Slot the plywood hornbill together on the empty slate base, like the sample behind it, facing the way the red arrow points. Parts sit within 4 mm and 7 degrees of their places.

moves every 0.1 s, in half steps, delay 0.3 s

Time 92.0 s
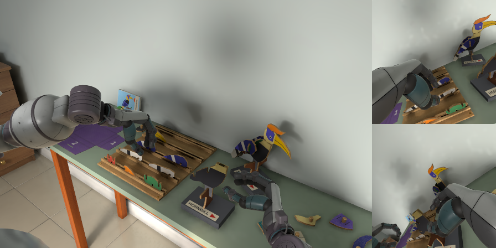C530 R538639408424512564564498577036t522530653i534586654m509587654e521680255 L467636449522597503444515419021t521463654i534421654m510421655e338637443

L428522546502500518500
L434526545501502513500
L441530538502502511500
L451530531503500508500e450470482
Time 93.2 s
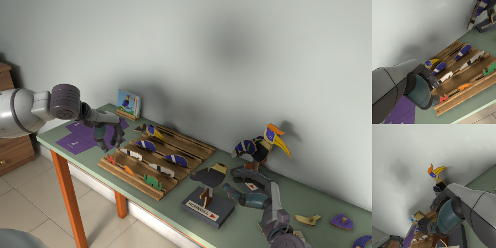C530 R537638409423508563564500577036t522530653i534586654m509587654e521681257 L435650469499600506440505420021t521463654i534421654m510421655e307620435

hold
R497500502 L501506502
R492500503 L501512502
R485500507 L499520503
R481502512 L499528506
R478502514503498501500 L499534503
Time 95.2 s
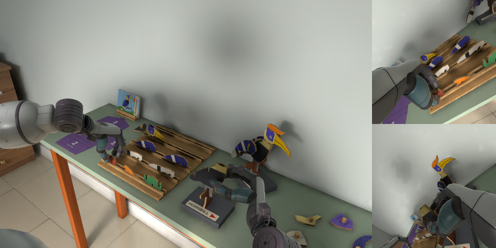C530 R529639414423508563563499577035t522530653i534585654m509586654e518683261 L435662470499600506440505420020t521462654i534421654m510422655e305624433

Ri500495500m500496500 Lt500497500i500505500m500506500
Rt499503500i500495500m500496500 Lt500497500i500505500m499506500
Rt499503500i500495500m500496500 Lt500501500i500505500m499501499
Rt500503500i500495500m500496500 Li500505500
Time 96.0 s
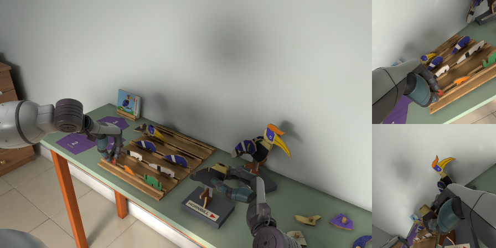C530 R529639414423508563563499577016t521538653i534573655m509575654e518683261 L435662470499600506440505420004t521456653i534432655m509432654e305624433

Rt500504500i500495500m500496500
Rt500501500i500499499m500496500 Li498508497m499510495
Rt500499500i500500499m500496500
Rt500504499i499496499m500500499
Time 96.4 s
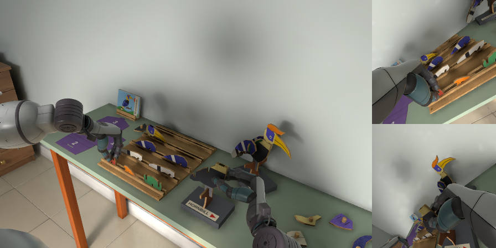C530 R529639414423508563563499577006t522543653i534568655m509571654e518683261 L435662470499600506440505420000t522453653i534432654m509433655e305624433

Rt501511497i498493499m500498498
Rt501518495i498490497m500495497
Rt502518494i498490496m500494497
Rt502518494i498489496m499493497 L500498500
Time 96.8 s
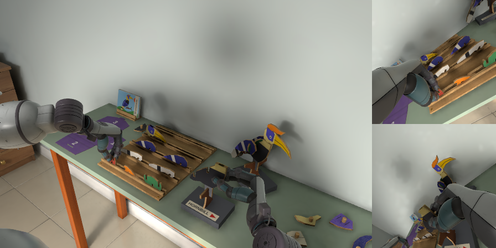C530 R529639414423508563563499577004t522542653i534566655m509567654e518683261 L435662470499600506440505420000t522453653i533433654m510433655e305624433

L500496500
L500490500501500502500
L500482500
L500472500
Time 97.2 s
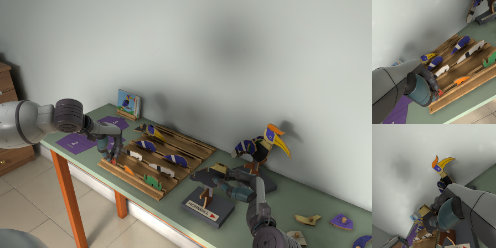C530 R529639414423508563563499577001t522545653i535565655m509567653e518683261 L435662470499600506440505420000t522453653i533433654m510433655e305624433

L500462500
L500458500
L500458500
L500466500
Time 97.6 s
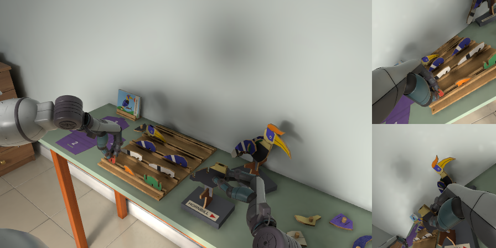C530 R529639414423508563563499577001t522545653i535565655m509567654e518683261 L435658470498600507440505420000t522453653i533432654m510433655e306623434

L500476500e500486507
L500486500e499488506
Rm500495497 Le497494502
hold
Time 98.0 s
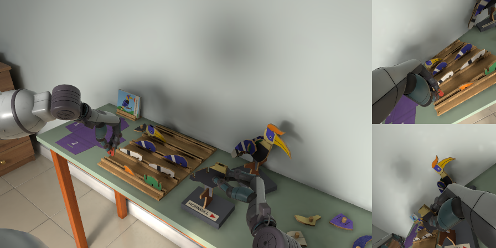C530 R529639414423508563563499577001t522545653i535565655m509567654e518683261 L435650470498600507440505420000t522453653i533432654m510433655e307621435

L500500500t500483494
hold
hold
Ri496489495m499495498
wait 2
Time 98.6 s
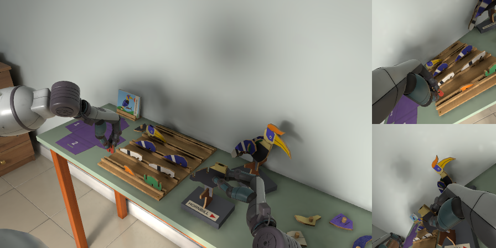C530 R529639414423508563563499577001t522545653i534565655m509567653e518684261 L435648470498600507440505420000t521453653i533433654m510433655e307619436

R500500500498500501500 L508496497500504500500
R500500500498502504500 L515492493500510500500
R500502500498502504500 L528484484502518499500
R500502500496504505500 L539478480502526499500
L549472473499532498500
R500500500498502504500 L555470472499536498500
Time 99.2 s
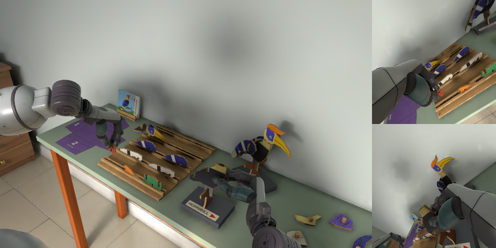C530 R529639414423507564564501577001t521545653i533565655m509567654e519683261 L437647469499600507436505423000t521453653i533433654m510433655e308619437

L559468469499538498500
R500500500498500501500 L559468469500538500500
L559466469500538500500
L557468471499538498500
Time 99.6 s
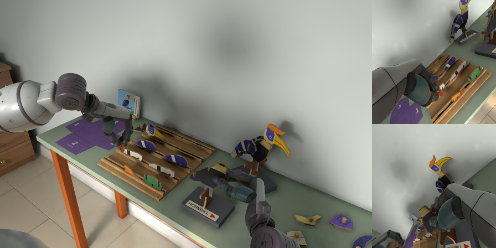C530 R529639414424506565565505576001t521545653i533565655m509567654e518683260 L448641463501600508420505441000t521453653i533433654m510433655e315621440

L559470469499536498500
L559474469499536498500
L559478467499538498500
L558484465499538498500
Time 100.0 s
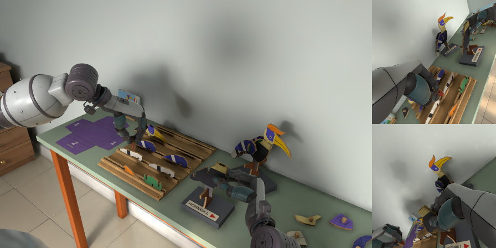C530 R529639414424507565565505576001t521545653i533565655m509567654e519683260 L461634457503600507406505466000t521453653i533433654m510433655e327623445

L557488463499538498500
L558490465499538498500e566502515
L560492464499538498500
L560490464499536498500
